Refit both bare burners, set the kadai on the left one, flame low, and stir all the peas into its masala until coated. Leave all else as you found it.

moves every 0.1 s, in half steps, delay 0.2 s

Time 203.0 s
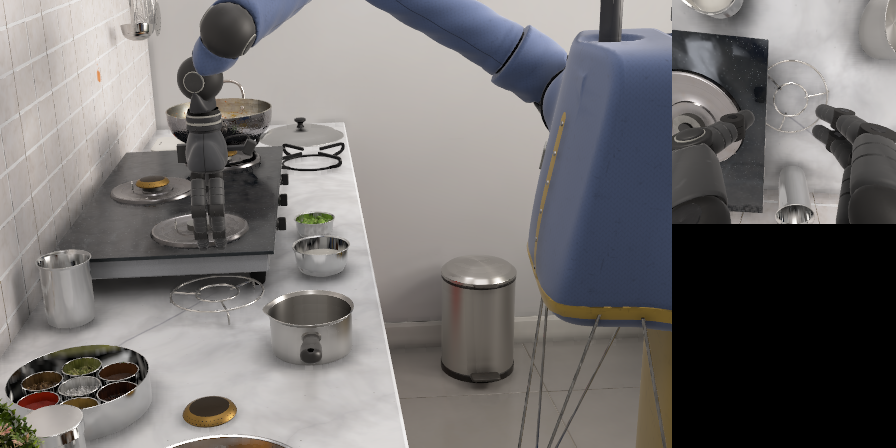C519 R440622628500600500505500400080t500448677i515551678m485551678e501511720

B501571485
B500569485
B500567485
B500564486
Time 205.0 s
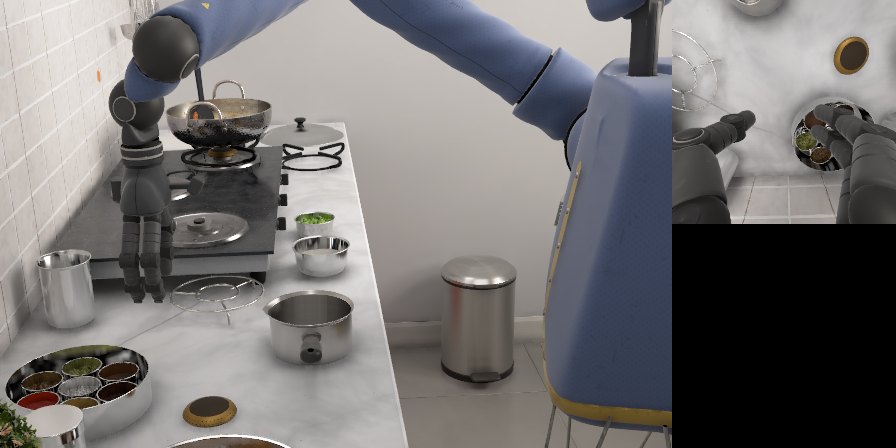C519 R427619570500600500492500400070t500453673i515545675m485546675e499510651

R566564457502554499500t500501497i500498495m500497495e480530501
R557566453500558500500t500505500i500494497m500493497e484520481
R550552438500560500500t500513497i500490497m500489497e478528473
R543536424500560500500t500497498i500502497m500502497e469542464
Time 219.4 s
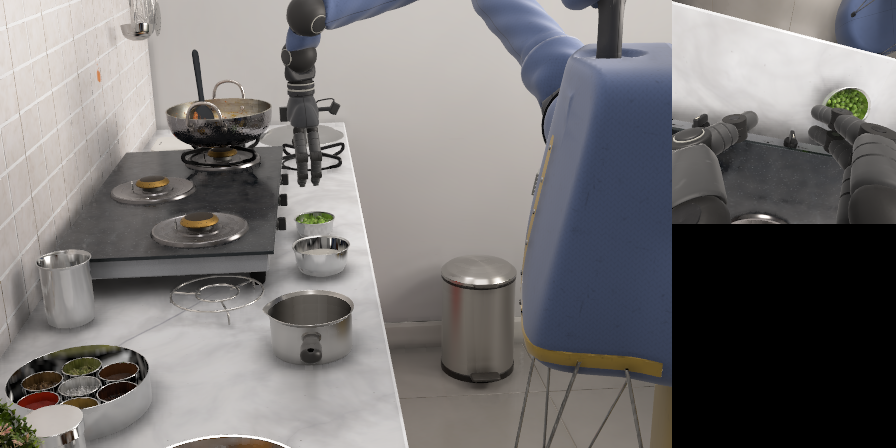C519 R477631749500600500518500402068t500454674i515544675m485545675e575522791

B513447500
B514447500
B514447500
B514447500
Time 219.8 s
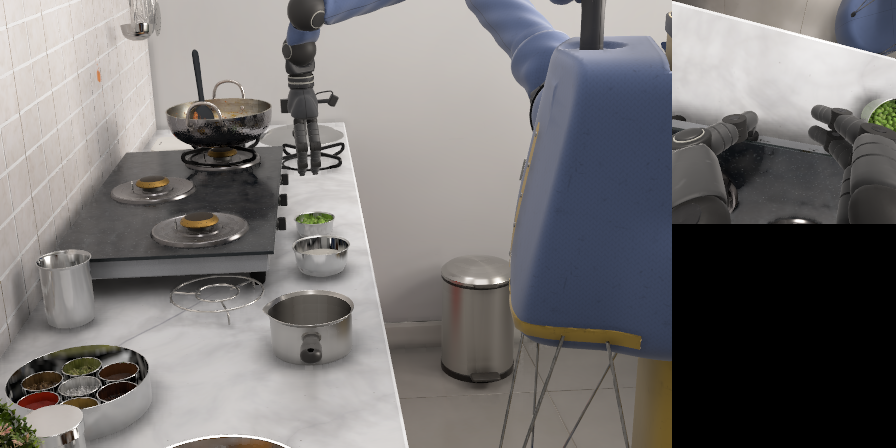C519 R477631773500600500518500402068t500454674i515544675m485545675e575522814

B514447500
B513447500
B513449500
B513450500
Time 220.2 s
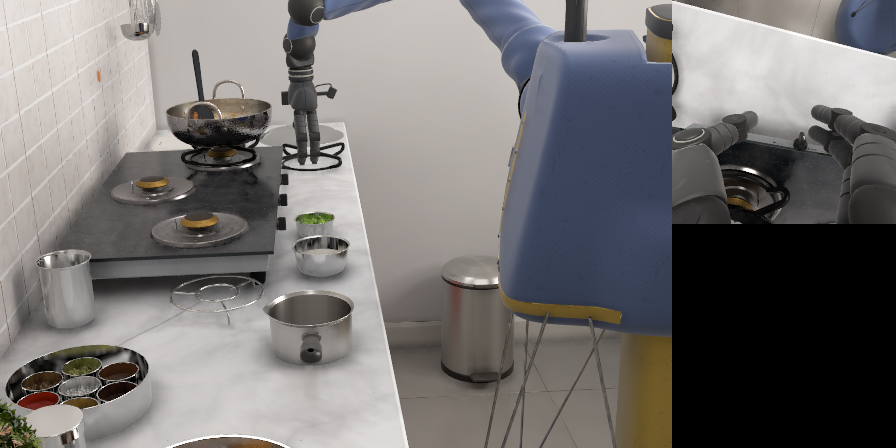C519 R476631796500600500518500402068t500454674i515544675m485545675e574522838

B513452500
B512453500
B511456500
B511459500
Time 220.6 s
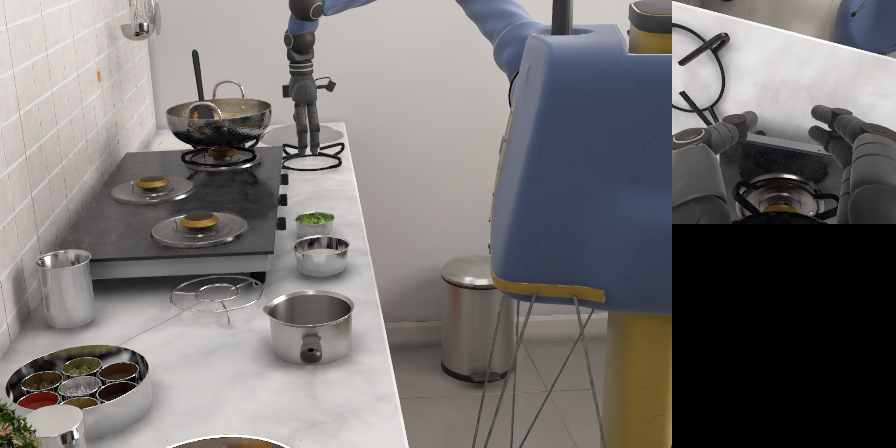C519 R475631819500600500518500402068t500454674i515544675m485545675e573522860

B510462500
B509464500
B508468500
B507472500
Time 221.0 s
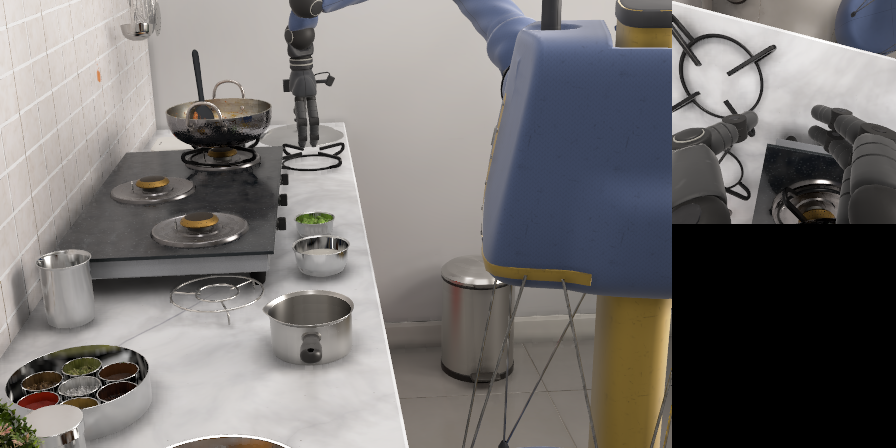C519 R475631837500600500518500402068t500454674i515544675m485545675e573522879

B506475500
B505479500
B505484500
B504488500
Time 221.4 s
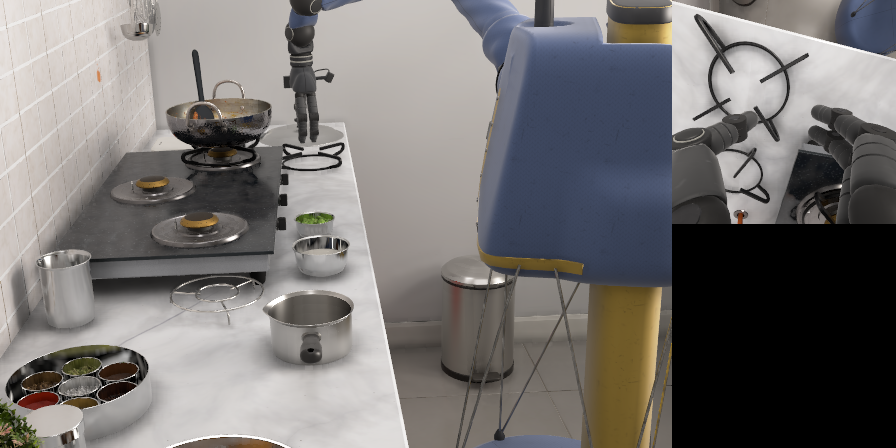C519 R475631850500600500518500402068t500454674i515544675m485545675e573522892

B502492500
B501496500
hold
hold
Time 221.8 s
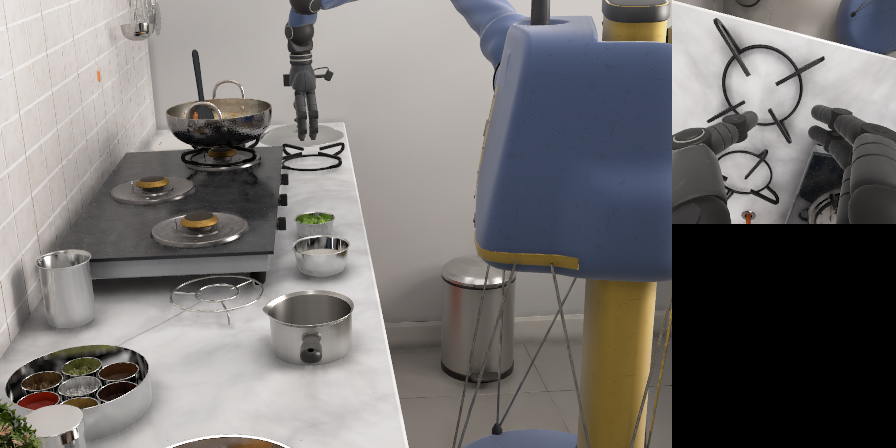C519 R474631856500600500518500402068t500454674i515544675m485545675e572522898

hold
hold
R502470499499496503500t500504494i500494491m500494491
R500440500496488506500t500509489i500488485m500488485
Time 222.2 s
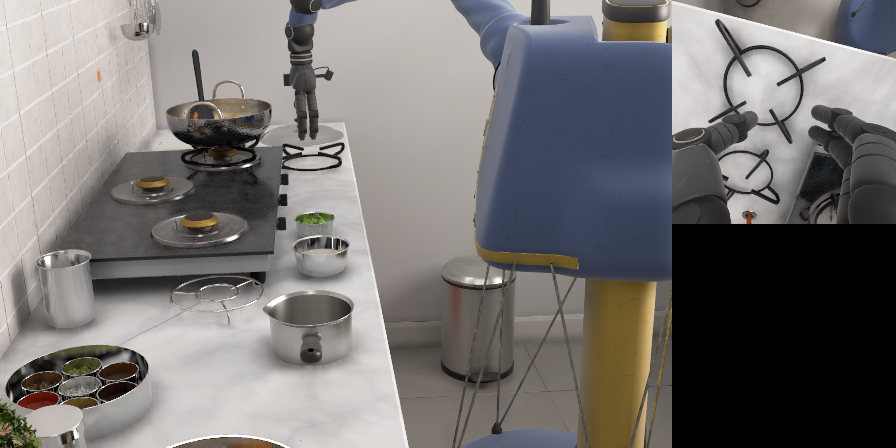C519 R474631856500600500518500402068t500454674i515544675m485545675e572522898

R499422503492474511500t500511486i500489487m500489487e551496513
R496426511488460517500t500509490i500490493m500490493e563508521
R495456527486452522500t500505495i500492498m500491498e573538536
R496500537487452524500m500495500e571566546
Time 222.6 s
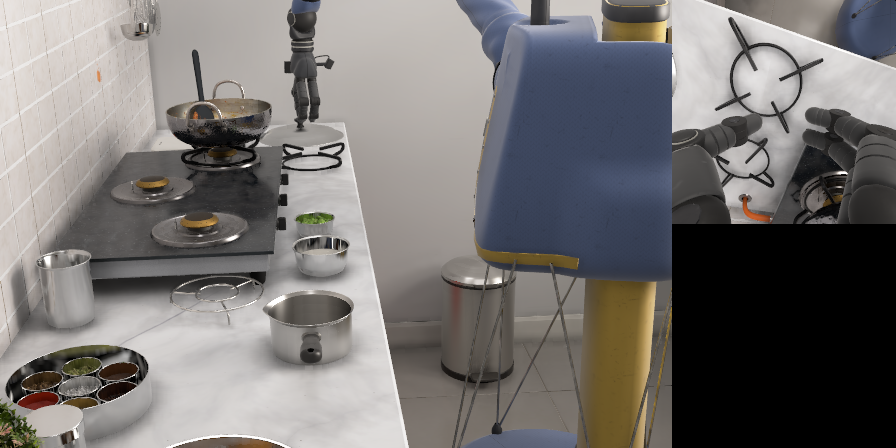C519 R474621857495600496528498404047t500463664i515533662m485533662e579521899

R495544527490458525500t500502500m500496500e556578544
R493568503492466521500t500505500
R493564490497480512500t500503499i500496499m500495499e514566529
R494546487t500503500i500499500m500499500e496554520
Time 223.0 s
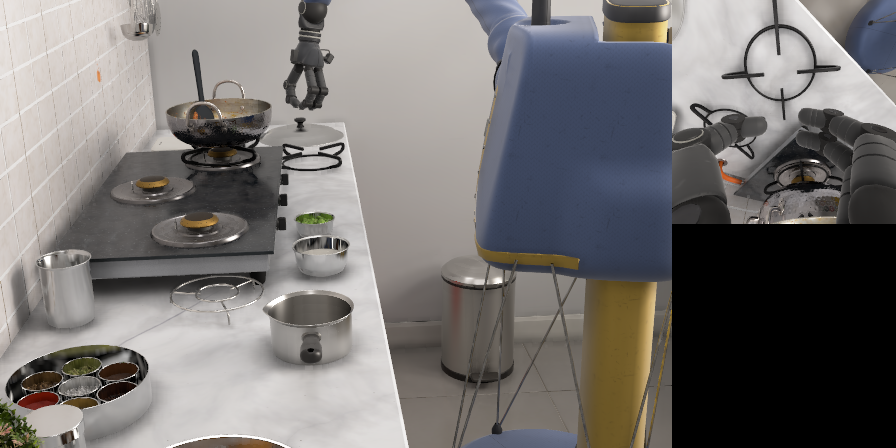C519 R472620863482597483559497420035t500469658i515525660m485526660e593531907

R497522490t500503499i500497499m500497499
Rt500508497i500494498m500494497
R503496496499500503500t500501501i500501501m500502501
Ri500503501m500503501
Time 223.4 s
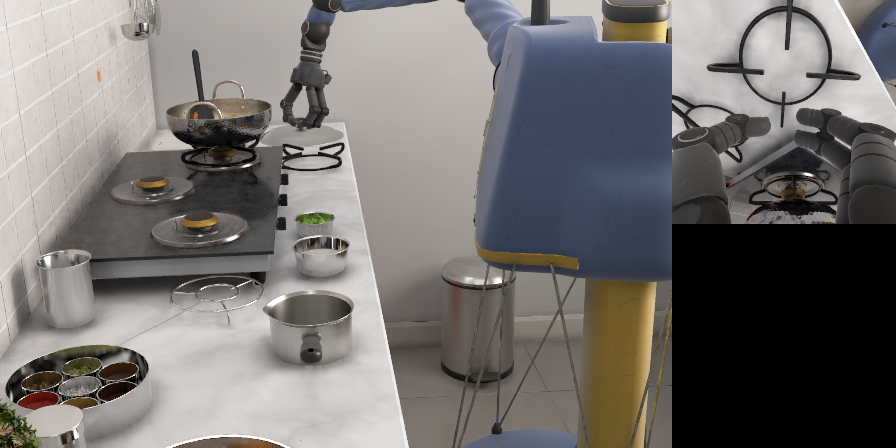C519 R471631862479596481566500425027t500473658i515523659m485523660e593541911

hold
hold
Rt500499500m500501500
R501500497t500501500i500499500m500500501
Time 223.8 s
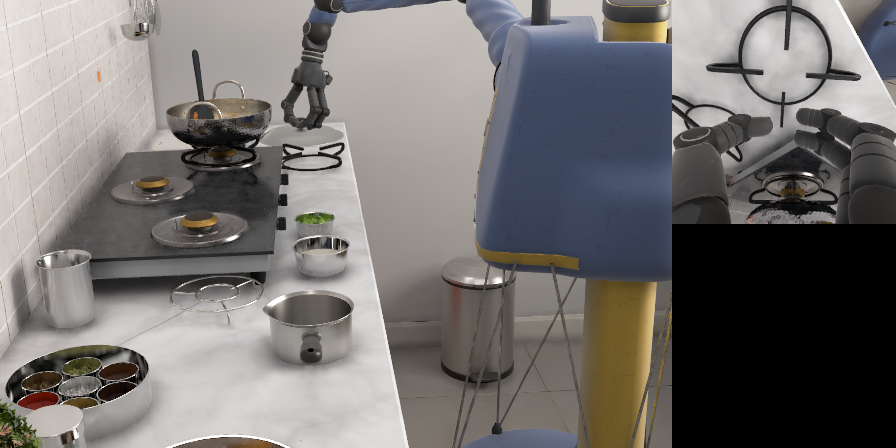C519 R471630862478595480566500425026t500475659i515524660m485524660e594542911

R495520494t500501500m500499500e488528508
R489544487m500499500e475552512
R487560486e472556511
R487560486
